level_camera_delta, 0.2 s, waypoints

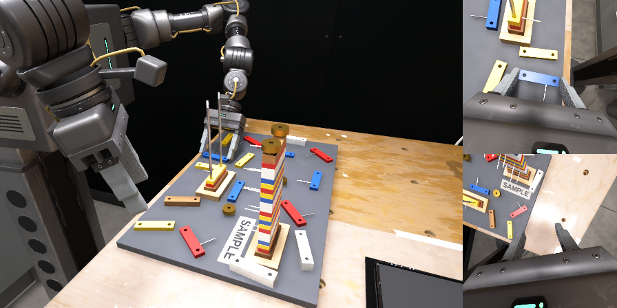R -124 218 313, 29 95 7, 24 0 -97, 60. L -46 402 749, -27 78 -57, -90 0 43, 79. Base. Camera 436, 0 48 88, 100 1 0

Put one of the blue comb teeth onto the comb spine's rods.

R500500500 L500441486500482500489 B500500500
